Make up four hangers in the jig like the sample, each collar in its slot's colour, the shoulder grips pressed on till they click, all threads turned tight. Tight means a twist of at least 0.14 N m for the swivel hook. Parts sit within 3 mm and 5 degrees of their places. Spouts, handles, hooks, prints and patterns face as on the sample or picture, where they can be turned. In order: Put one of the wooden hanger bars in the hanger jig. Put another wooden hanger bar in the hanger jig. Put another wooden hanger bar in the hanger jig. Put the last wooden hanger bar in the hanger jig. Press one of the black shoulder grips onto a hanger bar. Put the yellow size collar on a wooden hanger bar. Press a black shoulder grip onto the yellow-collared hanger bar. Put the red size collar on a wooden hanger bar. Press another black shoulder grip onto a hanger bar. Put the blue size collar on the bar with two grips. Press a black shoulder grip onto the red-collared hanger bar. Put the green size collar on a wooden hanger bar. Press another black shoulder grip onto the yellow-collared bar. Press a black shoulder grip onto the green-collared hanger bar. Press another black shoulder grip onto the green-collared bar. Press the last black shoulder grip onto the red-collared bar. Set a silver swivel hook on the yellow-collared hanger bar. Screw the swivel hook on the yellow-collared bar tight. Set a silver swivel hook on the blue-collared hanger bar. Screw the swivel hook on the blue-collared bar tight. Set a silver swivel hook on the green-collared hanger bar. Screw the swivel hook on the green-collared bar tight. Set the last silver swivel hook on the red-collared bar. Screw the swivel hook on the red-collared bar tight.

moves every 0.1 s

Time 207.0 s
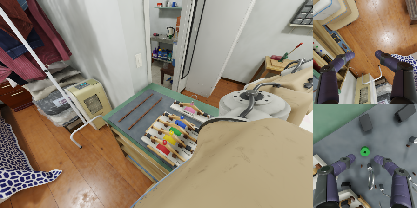C543 R626645351500600500541500409039t500472646i500527647e612535314 L394603240500600500409500458041t500529646i500471646e386518190 E452543

R500523498
R500517498
R500509498
hold
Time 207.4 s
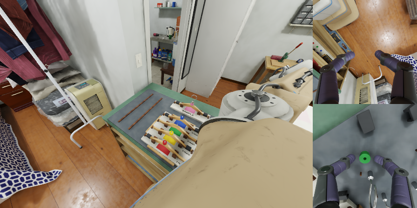C543 R626653351500600500541500409039t500472646i500527647e610539317 L394603240500600500409500458041t500529646i500471646e386518189 E452543

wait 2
R500498499
hold
R499498499
hold
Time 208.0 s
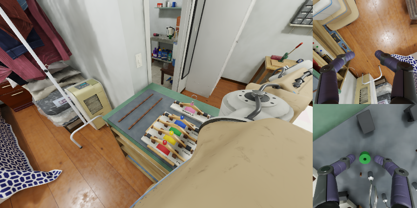C543 R626653351500600500541500409039t500472646i500527647e610540317 L394603240500600500409500458041t500529646i500471646e386518190 E452543

hold
hold
R500499498t500511500i500489500
Rt500512500i500487500
R500499499t500512500i500488500
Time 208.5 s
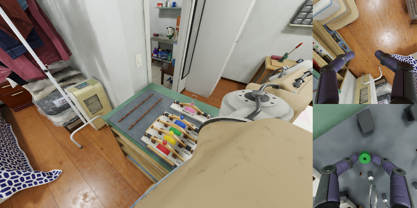C543 R626653351500600500541500409023t500480646i500520647e610540317 L394603240500600500409500458041t500529646i500471646e386518190 E452543

R500499499t500505498i500492497
Rt500510495i500484493
Rt500515493i500476489
Rt500516493i500477489
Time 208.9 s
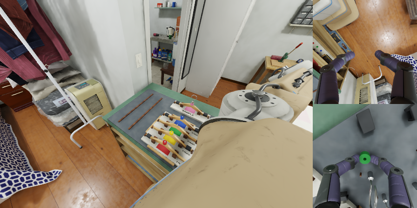C543 R626654351500600500541500409017t500483646i500516646e610540317 L394603240500600500409500458041t500529646i500471646e386518190 E452543

Ri500477489
hold
hold
Ri500477490
Re496496506
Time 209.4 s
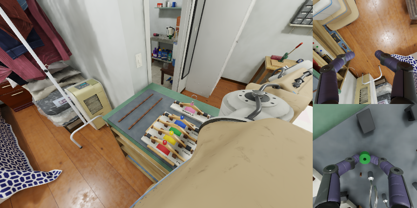C543 R626654351500600500541500409016t500483645i500516646e610540317 L394603240500600500409500458041t500529646i500471646e386518190 E452543

Re493492511
Re491492513
Re490493513
Re490495512
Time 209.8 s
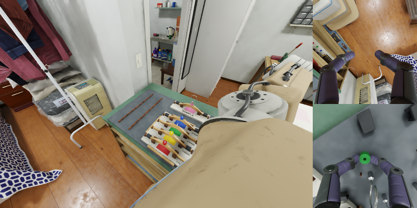C543 R626654351500600500541500409016t500483645i500516646e607537322 L394604240500600500409500458041t500529646i500471646e386519190 E452543

Re491497511
Re490497511
Re491499511
Re491500510
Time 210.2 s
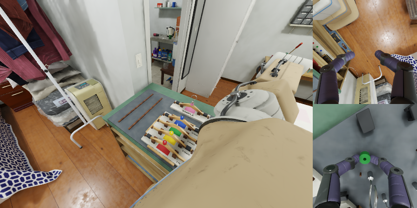C543 R626654351500600499541500409016t500483645i500516646e603536327 L394604240500600500409500458041t500529646i500471646e386519190 E452543

hold
Re493501508 Le500501501
hold
R501496498e493499506
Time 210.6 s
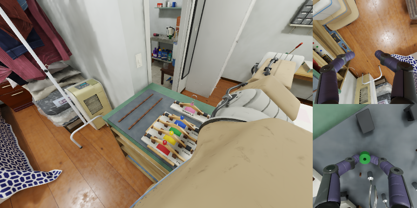C543 R626654351500600500541500409016t500483645i500516646e601535329 L394604240500600500409500458041t500529646i500471646e386519189 E452543

R499490501502500501500e497494503
R499482506504500504500e500489499
R494471523511500512500
R487464535516500519500
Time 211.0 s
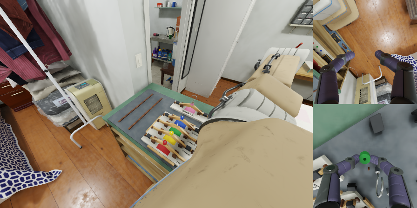C543 R624645357490599510540513409016t500483645i500516646e601531329 L394604240500600500409500458041t500529646i500471646e386519189 E452543

R475462539518499523500
R465464535515499525500e514503483
R455467529511499524500
R449471522507499523500
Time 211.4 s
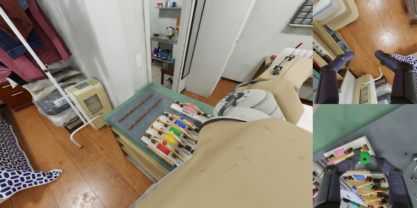C543 R608632372459587527532541415016t500483645i500516646e605531324 L394603240500600500409500458041t500529646i500471646e385519190 E452543

R443474517503498520500
R440478511499497516500
R438480505495496512500
R438482500492496508500
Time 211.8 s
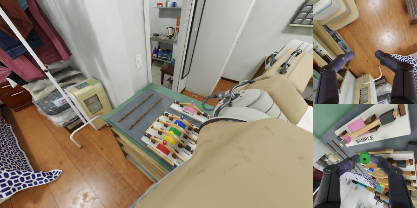C543 R583623376441577522526544414016t500483645i500516646e604527324 L393604240500600499409500458041t500529646i500471646e386519189 E452543

R438485495490497503500
R437487491489497497500
R436489484489496492500
R437490478489496486500
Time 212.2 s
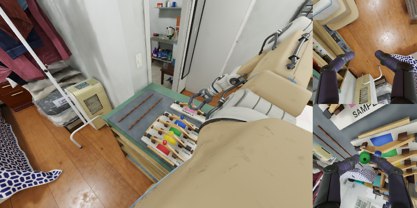C543 R558619371445583507532528410016t500483645i500516646e598516328 L394604240500600499409500458041t500529646i500471646e386519189 E452543

R442493470490498480500
R448495463492498475500
R461498459496499473500
R472500458500499473500e461494523
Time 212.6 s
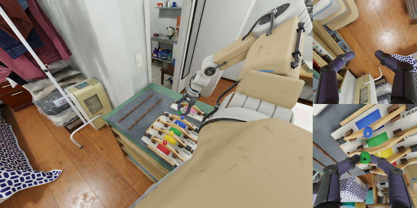C543 R540619356478597498539507408016t500483645i500516646e587508333 L394604240500600500409500458041t500529646i500471646e386519189 E452543

R482501462502499477500e458500524
R490501470502499483500e463500519
R496500481501500490500e473501512
R499499490500500495500e485500506
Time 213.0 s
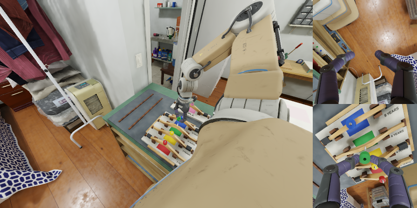C543 R537620346500600500541501409016t500483645i500516646e573508341 L394604240500600500409500458041t500529646i500471646e386519190 E452543

Re495500502
hold
hold
R500502499
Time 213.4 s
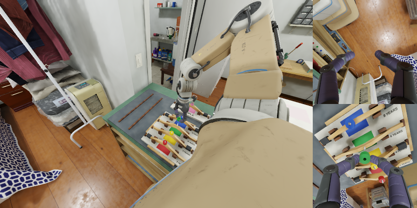C543 R537620346500600500541500409016t500483645i500516646e572508341 L394603240500600500409500458041t500529646i500471646e386519189 E452543

R500506499
R500511499499500501500
R500516499
R500517499
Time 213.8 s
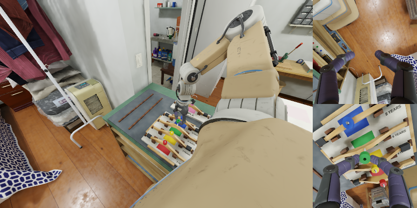C543 R537626346499600499541499409016t500483645i500516646e571512343 L394604240500600500409500458041t500529646i500471646e386519189 E452543

R501515499
R500510499
R500507498
R500503498
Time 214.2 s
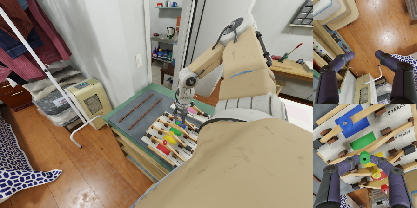C543 R537631346499600499541499409016t500483645i500516646e570516345 L394604239500600500409500458041t500529646i500471646e386519189 E452543

hold
hold
R500503499
R500508498
R500510498
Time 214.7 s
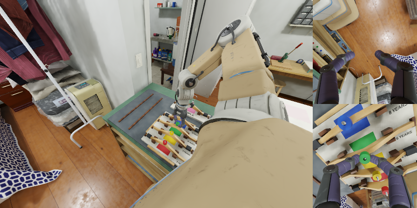C543 R536633346499600499541499409016t500483645i500516646e569517346 L394604240500600500409500458041t500529646i500471646e386519189 E452543

R500508499
R501504499
hold
hold
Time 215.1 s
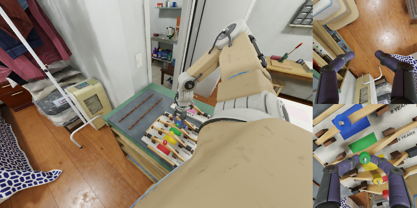C543 R537636346499600499541499409016t500483645i500516646e568519347 L394604240500600500409500458041t500529646i500471646e386519190 E452543

Rt500508497i500488496
Rt500499500i500499500
Rt500498500i500502500
Rt500496500i500504500
Rt500494500i500508500
Rt500493500i500509500
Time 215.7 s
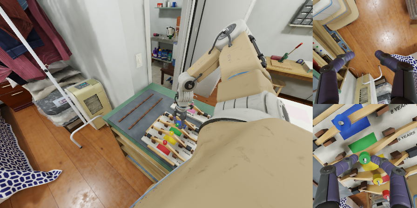C543 R537636346499600499541499409027t500477646i500520646e568519347 L394604240500600500409500458041t500529646i500471646e386519189 E452543

Rt500497500i500509501
hold
Ri500500501
Ri500498500
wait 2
